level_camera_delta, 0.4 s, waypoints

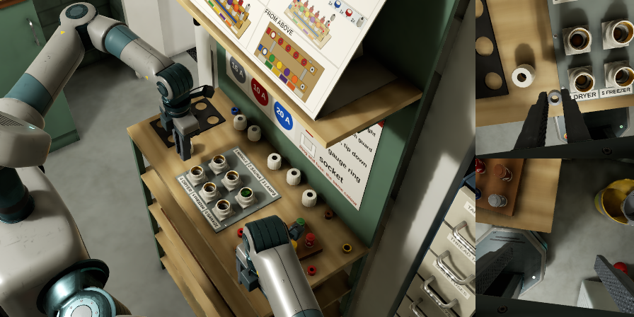R 43 1088 505, 0 100 -1, 55 0 -84, 128. L -157 1126 961, 0 100 1, 54 1 -84, 21. Base. Camera 1202, -1 77 64, 100 1 0

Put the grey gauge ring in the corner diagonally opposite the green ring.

R500500500500500500500 L537506461499500499479 B500500500
